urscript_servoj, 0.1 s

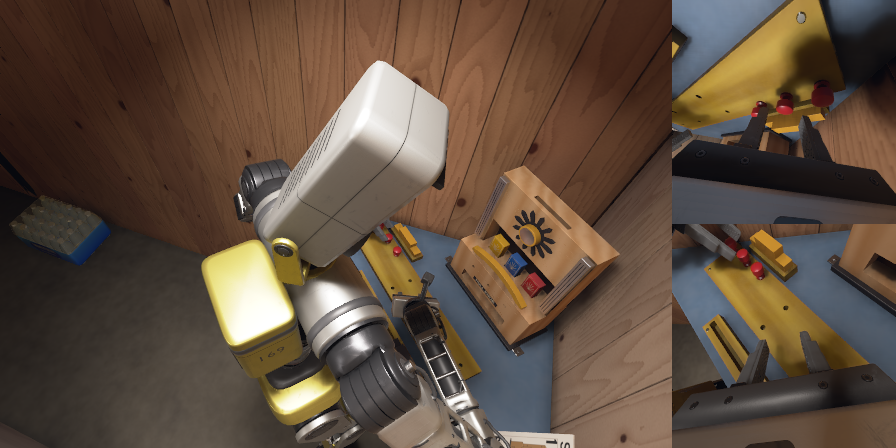R joints 32 36 -81 119 18 -51 -150, 325 16 61, 36 56 -75, 84 -54 0, 44. L joints -10 37 -3 111 56 -66 -36, 390 247 50, 38 -43 -82, 74 67 0, 44. Torso joints 473. Base. Camera -68 -329 1018, 27 55 -79, 89 -45 -1
servoj([0.5637, 0.6288, -1.4083, 2.0849, 0.3196, -0.8953, -2.6243]) # right
rq_move(152) # right
servoj([-0.1714, 0.6392, -0.0564, 1.9380, 0.9687, -1.1564, -0.6346]) # left
rq_move(153) # left
set_torso([0.473])
set_base([0.000, 0.000, 0.0000])

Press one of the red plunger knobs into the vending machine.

servoj([-0.1528, 0.6105, -0.0935, 1.8804, 0.9444, -1.1192, -0.6606]) # left
set_base([0.000, 0.000, 0.0001])
